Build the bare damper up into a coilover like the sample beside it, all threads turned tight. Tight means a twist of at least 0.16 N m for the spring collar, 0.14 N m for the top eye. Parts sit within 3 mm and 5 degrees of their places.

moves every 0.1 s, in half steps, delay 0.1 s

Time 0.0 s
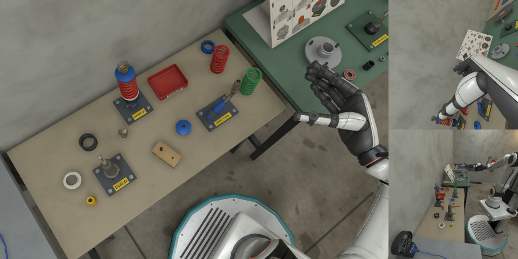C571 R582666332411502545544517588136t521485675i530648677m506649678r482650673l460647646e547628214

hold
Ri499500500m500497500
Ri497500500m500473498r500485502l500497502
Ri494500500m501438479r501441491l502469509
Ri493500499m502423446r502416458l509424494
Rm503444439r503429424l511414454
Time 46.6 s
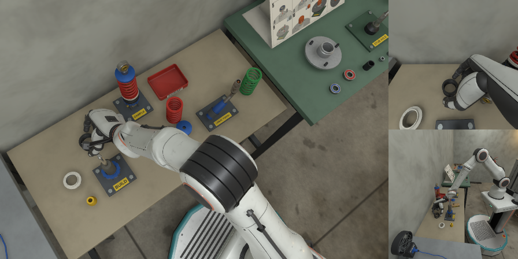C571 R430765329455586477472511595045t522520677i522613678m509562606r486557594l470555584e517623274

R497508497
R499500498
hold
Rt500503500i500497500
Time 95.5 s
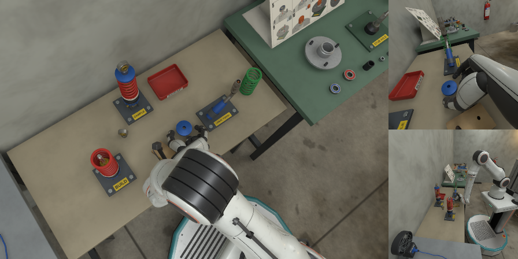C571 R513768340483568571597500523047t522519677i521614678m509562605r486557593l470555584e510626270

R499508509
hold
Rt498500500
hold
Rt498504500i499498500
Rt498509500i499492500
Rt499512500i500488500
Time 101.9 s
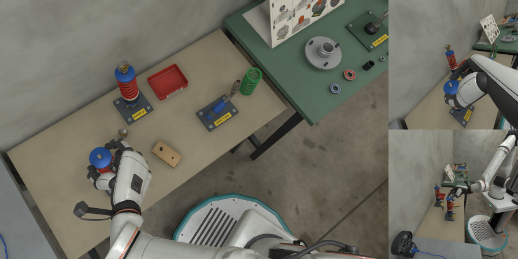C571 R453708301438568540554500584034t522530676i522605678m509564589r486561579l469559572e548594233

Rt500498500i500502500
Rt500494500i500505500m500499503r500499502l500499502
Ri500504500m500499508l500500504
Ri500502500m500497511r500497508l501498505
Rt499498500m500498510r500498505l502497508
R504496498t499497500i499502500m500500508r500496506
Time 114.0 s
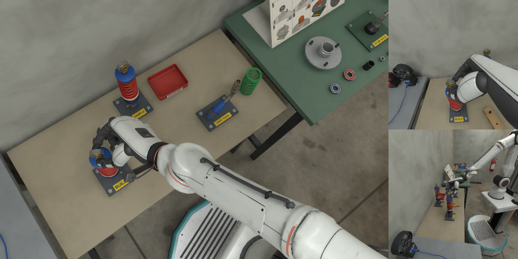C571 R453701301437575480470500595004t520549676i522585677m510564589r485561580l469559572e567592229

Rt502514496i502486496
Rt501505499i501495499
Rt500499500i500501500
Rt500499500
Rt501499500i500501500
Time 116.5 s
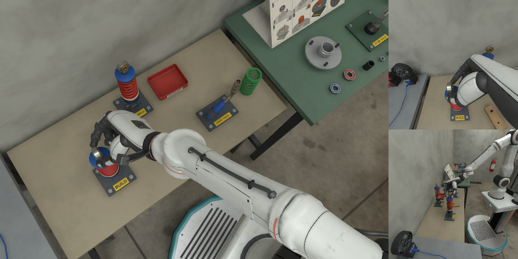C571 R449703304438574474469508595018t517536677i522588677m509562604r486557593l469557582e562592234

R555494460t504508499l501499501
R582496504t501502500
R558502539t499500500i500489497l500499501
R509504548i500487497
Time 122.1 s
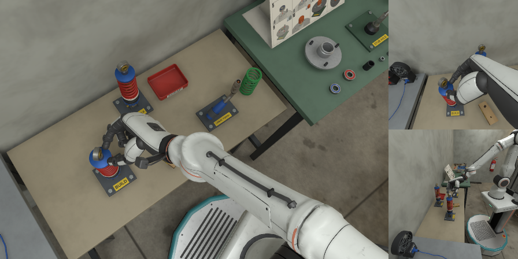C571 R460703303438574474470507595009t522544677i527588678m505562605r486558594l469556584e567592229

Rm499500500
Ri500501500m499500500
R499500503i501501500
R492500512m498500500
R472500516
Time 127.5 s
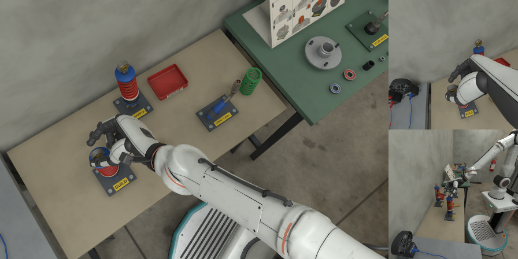C571 R451700304426564481489517598017t520537678i532590678m501561605r484557594l469556584e565592230

R507490506t513539487
R518490490t513533488i499504500
R525486487t510526490i498508500
R530484494t506519491
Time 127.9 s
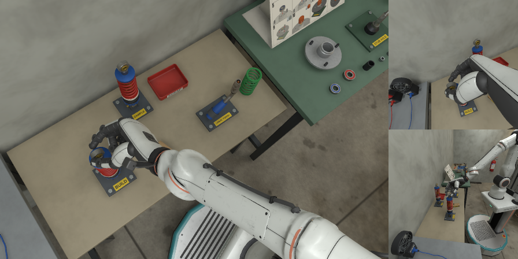C571 R453699301425564482490517598006t529549675i532592678m501562605r484557594l469556584e568592228

R528484505t501511494
R527480517t498502498
R525480522t496496500
R524480520t492479507
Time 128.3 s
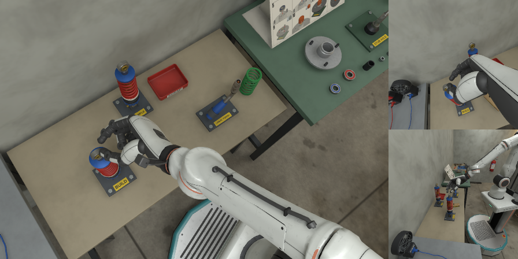C571 R459695303425563482491517598000t531561669i531599679m501562605r484557594l469556584e574593223

R527474534t492477507
R536464561t494481506
R540466579t497491502
R538472584
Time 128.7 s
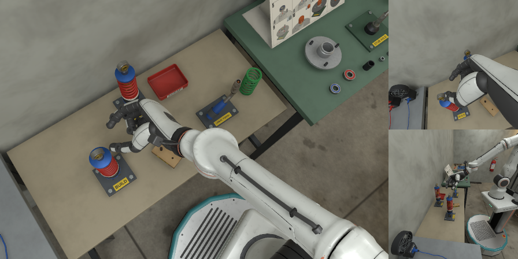C571 R466689313425563482491517598022t522537676i531599679m501562605r484557594l469556584e574593220

R528480571
R519484555
R511492530
hold
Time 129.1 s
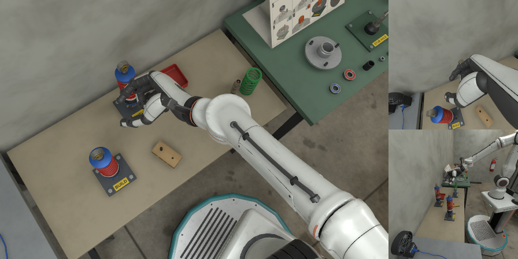C571 R471685327425563481491518598023t522535676i531599679m501562605r484557594l469556584e569592225

hold
R499498498r501500500
hold
hold
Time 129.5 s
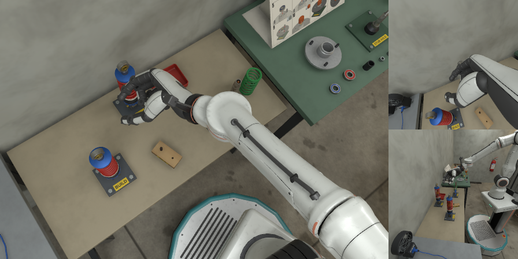C571 R471685327425563482491518598023t522535676i531599679m501562605r485557594l469556584e568592226

R500498500
hold
hold
hold
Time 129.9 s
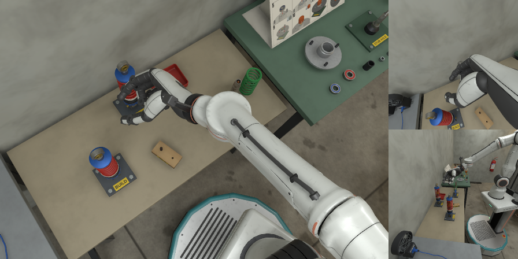C571 R471685327425563482491517598024t522535676i531599679m501562605r485557594l469556584e568592226

hold
hold
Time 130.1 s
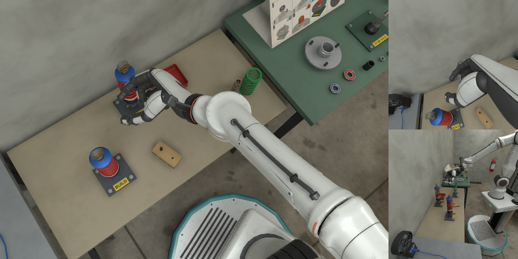C571 R471685327425563482491517598024t522535676i531599679m501562605r485557594l469556584e568592226

hold
hold
hold
hold
hold
hold
hold
hold
hold
hold
hold
Rr499500500
hold
hold
hold
hold
hold
hold
hold
hold
hold
hold
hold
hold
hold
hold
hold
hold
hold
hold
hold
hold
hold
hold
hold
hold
Rr501500500
hold
hold
hold
hold
hold
hold
hold
hold
hold
hold
hold
hold
hold
hold
hold
hold
hold
hold
Rr499500500
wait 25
Rr501500500
hold
hold
hold
hold
hold
hold
hold
hold
hold
hold
hold
hold
hold
hold
hold
hold
hold
hold
Rr499500500
hold
hold
hold
hold
hold
hold
hold
hold
hold
hold
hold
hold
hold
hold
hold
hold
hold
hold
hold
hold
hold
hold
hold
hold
Rr501500500
hold
hold
hold
hold
hold
hold
hold
hold
hold
hold
hold
hold
hold
hold
hold
hold
hold
hold
Rr499500500
done
